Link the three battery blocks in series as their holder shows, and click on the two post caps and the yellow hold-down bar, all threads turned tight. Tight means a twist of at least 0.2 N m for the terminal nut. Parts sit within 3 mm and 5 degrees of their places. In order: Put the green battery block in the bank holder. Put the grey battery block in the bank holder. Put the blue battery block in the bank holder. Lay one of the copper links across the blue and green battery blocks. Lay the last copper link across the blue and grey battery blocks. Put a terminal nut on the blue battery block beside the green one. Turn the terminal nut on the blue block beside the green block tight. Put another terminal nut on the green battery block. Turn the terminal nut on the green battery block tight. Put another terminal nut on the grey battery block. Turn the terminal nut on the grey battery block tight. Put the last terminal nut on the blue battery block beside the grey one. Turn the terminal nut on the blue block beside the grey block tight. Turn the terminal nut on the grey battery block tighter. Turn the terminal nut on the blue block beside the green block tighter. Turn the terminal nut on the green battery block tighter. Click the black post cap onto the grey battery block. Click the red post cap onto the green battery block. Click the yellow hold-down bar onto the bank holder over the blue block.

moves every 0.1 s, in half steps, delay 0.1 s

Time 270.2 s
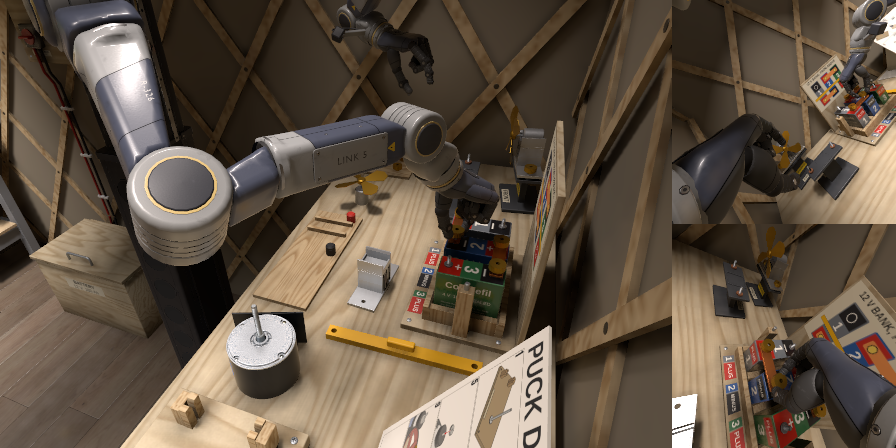C535 R547608400501600501594499535009t516530624i516563625m507545563r490543556l478542550e460558342 L543577495537585463441552561031t515485625i515422625m506457574r490459566l478461559e537500484

R498500501500592500500
R498498501499598498500e531534565
R498498501497600499500
R500500500498598501500e558508575
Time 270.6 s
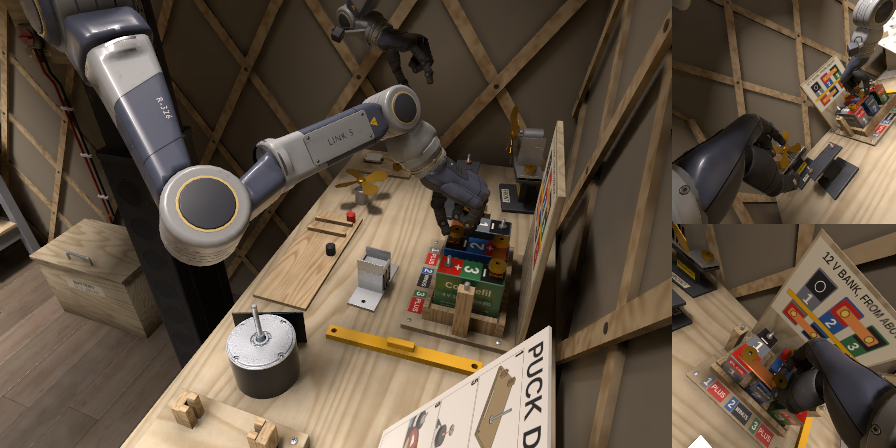C535 R546608400501600500594499467009t516530624i516563625m507545563r490543556l478542550e465566356 L543577495537585463441552561031t515485625i515422625m506457574r490459566l478461559e537500484

R500498500500598500500
R500498500500600500500e560488583
R500498500498600501500
R500498500498598501500
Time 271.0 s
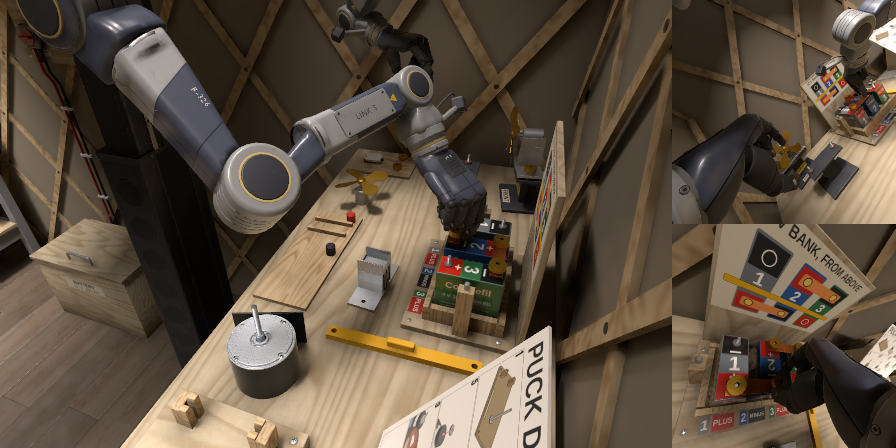C535 R546608400501600500546499411009t515529624i516562625m507545563r490543556l478542550e478564373 L543577495537585463441552561031t515485625i515422625m506457574r490459566l478461559e537500484

R499498498500596500500
R499498498500584500500
R497498499500566500500e535462551
R497498499500536500500
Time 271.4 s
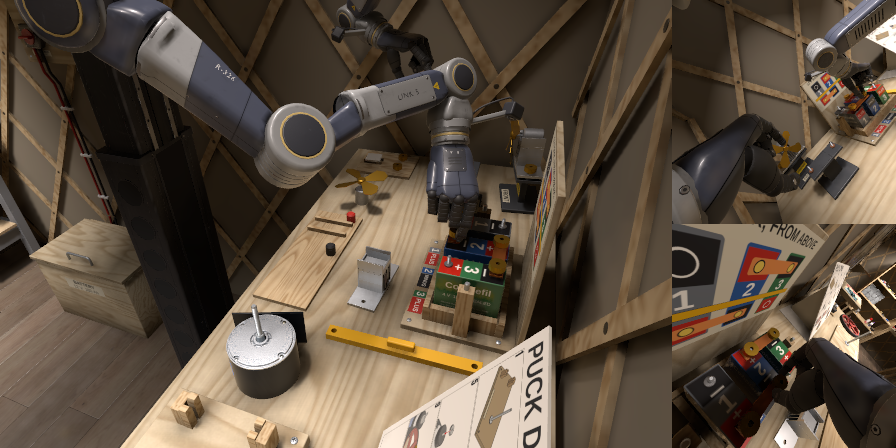C535 R546608400500600498481499402009t514529624i516562625m507545563r490543556l478542550e486558387 L543577495537585463441552561031t515485625i515422625m506457574r490459566l478461559e537500484

R499498498501512502500
hold
Rt506523492i502480492
Rt505518494i502484494
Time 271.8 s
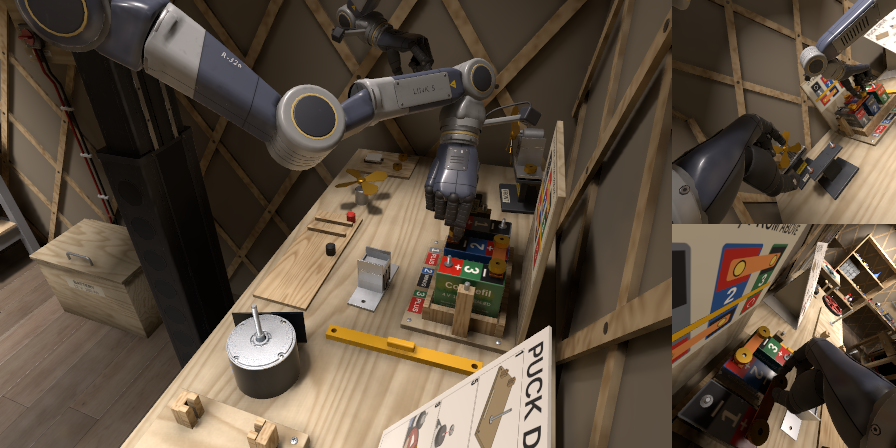C535 R546608400500600498471498404009t515529624i516562625m507545563r490543556l478542550e487557389 L543577495537585463441552561031t515485625i515422625m506457574r490459566l478461559e537500484

R499498498502498499500t501506499i501495499
R499498498502490499500t499499500i501501500
R499500498500460500500t499498500i501502500
R497500499500428500500t500497500i501502500
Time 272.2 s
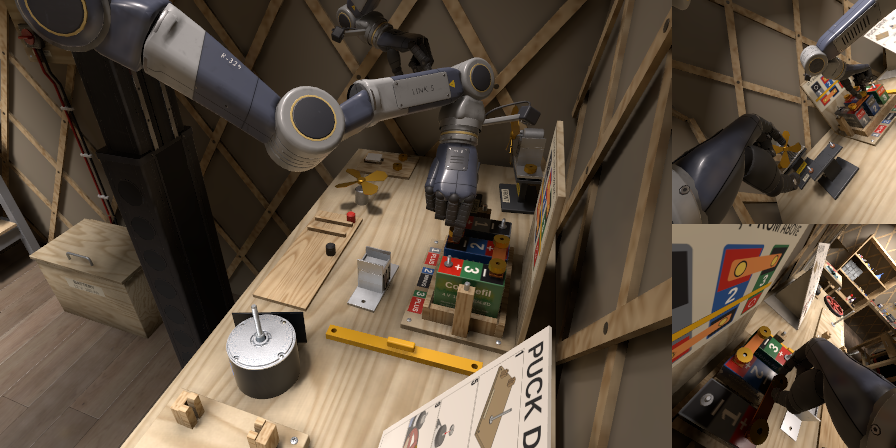C535 R547608400500600499478499403012t514528625i516564626m507545563r490543556l478542550e485559386 L543577495537585463441552561031t515485625i515422625m506457574r490459566l478461559e537500484

R495500498502406499500t500497500i500503500
R495498498502392499500t500497500e450530409
R496498499500388500500
R496500501500386500500m500500501r500500501l500500501e439512409
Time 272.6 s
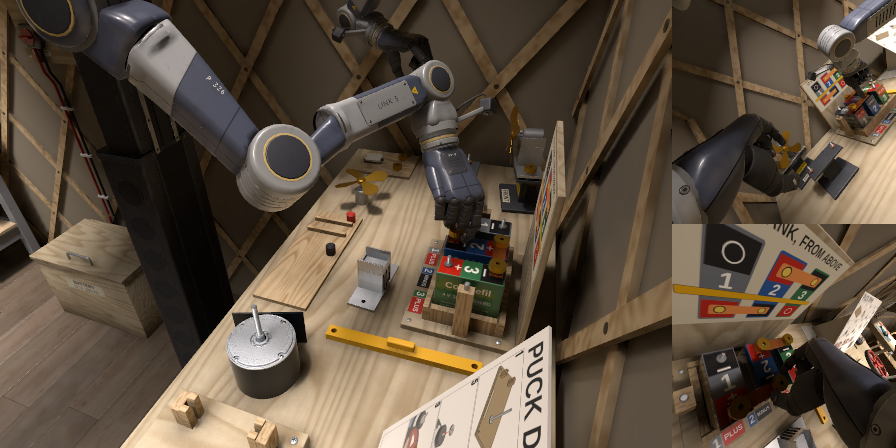C535 R547608400501600500550499413017t515524625i516567626m507545563r490543556l478542550e474566367 L543577495537585463441552561031t515485625i515422625m506457574r490459566l478461559e538500484

R496500501500386500500t500501500m500499505r500498504l500498504
R496498501500386500500i499500500m500499506r500499503l500499503e442490416
R498498501500390500500m499500506r500498506l501499504
R499498498500396500500m499500506
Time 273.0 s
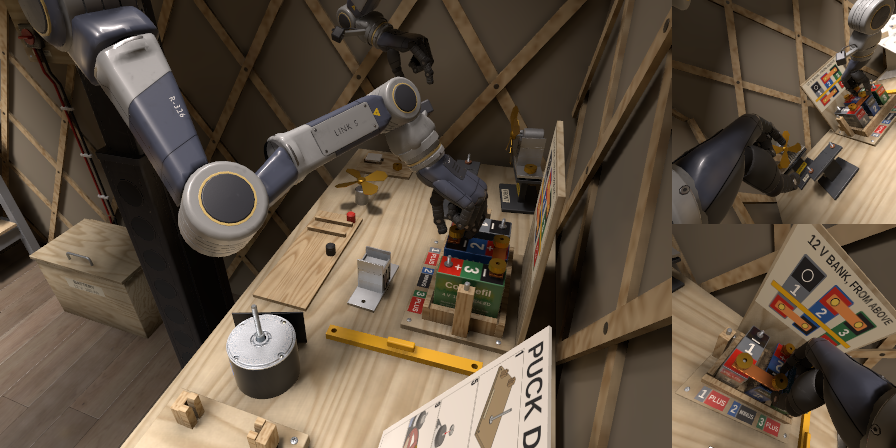C535 R546609400500600499598500482016t515525625i516568626m507544568r490542559l478541554e461564349 L543577495537585463441552561031t515485625i515422625m506457574r490459566l478461559e538500484

R499498498503406501500m500500502r500500504l501498504e494450445
R499498498503418501500m500500502r500500502
R501496497500424500500m500500502r500500502l501499503
R501496497500424500500r500500502
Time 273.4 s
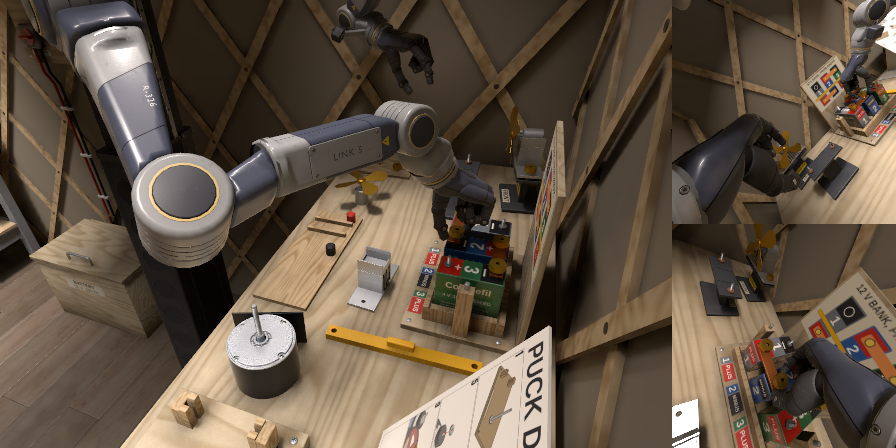C535 R546609400500600500587500549016t515525625i515568626m506544572r490540564l479539558e461554340 L543577495537585463441552561031t515485625i515422625m506457574r490459566l478461559e537500484

R500496500502424499500m500500502l500500501
R500496500502424499500r500500501
R500498500500416500500
R498498501500406500500
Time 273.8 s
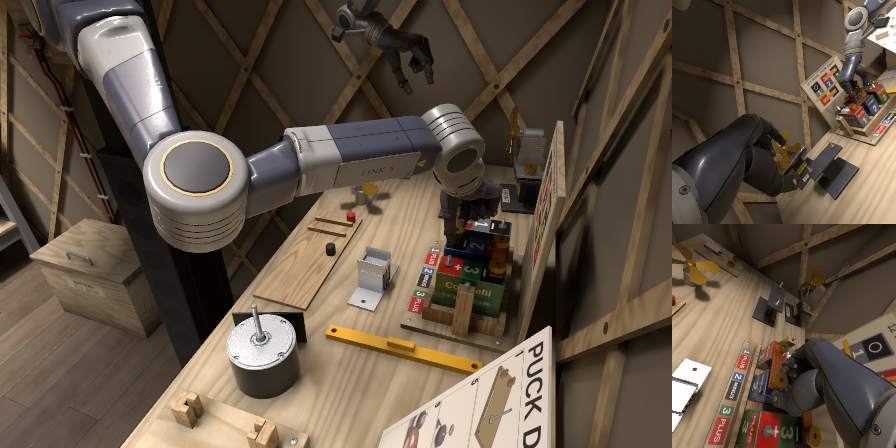C535 R547609400500600500546500589016t515525625i515568626m506544574r490540566l478539559e469551344 L543577495537585463441552561031t515485625i515422625m506457574r490459566l478461559e537500484

R499498503500406500500
R499498503502416499500
R496498501502440499500e554470553
R496498499499472498500
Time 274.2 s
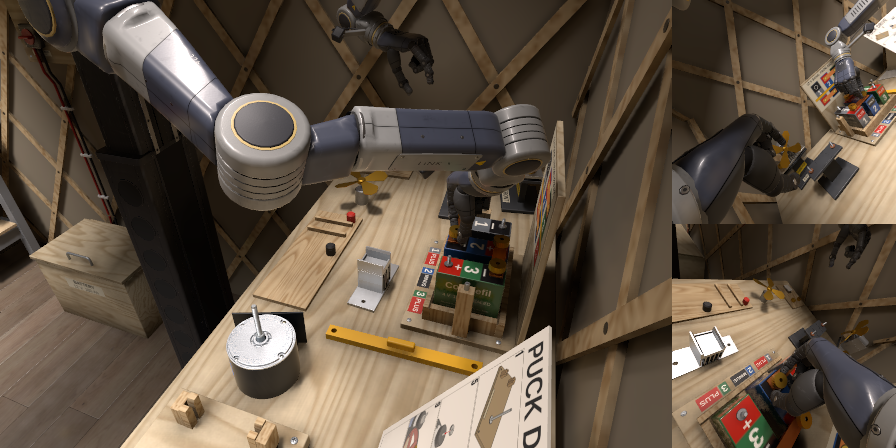C535 R547608400500600501482499598016t515525625i515568626m506544574r490540566l478539559e483545357 L543577495537585463441552561031t515485625i515422625m506457574r490459566l478461559e537500484

hold
hold
hold
hold
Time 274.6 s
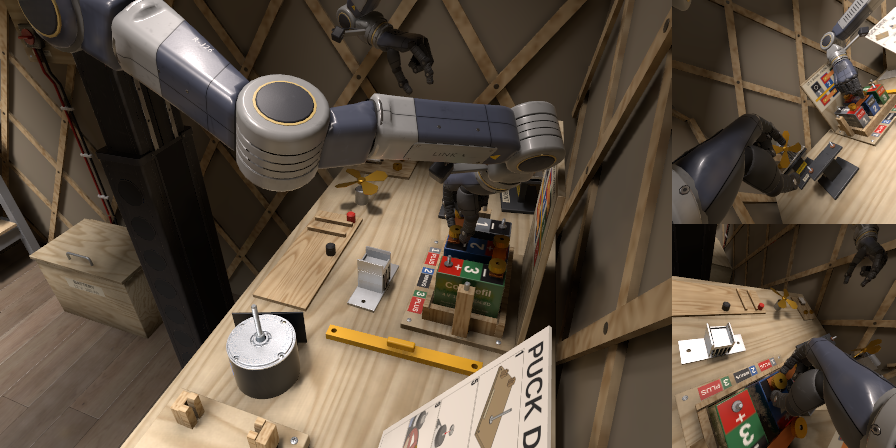C535 R547608400500600500475500597016t515525625i515568626m506544574r490540566l478539559e484544357 L543577495537585463441552561031t515485625i515422625m506457574r490459566l478461559e537500484

Rt500505500i500495500
R497500499500502500500t500506500i500494500
R496500499500504500500t500506500i500494500
R496500499500506500500t500503500i500499500
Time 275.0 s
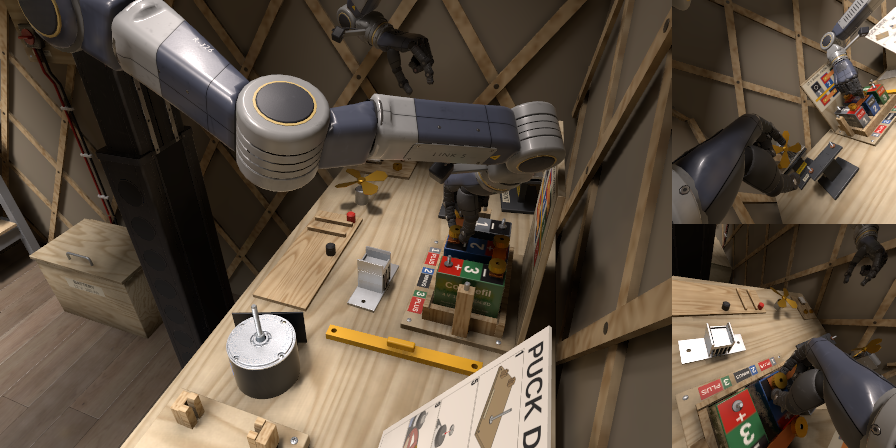C535 R547609400500600500476500597011t515529625i515565626m506544574r490540566l478539559e484544357 L543577495537585463441552561031t515485625i515422625m506457574r490459566l478461559e537500484

R497500499500510500500t501505498i501493498
R497500499500520500500t502510497i502488496m500500497r500500497l501501498
R497500497500546500500t502513496i502485495
R497498497500572500500m500500497r500500497l501501497e443526446
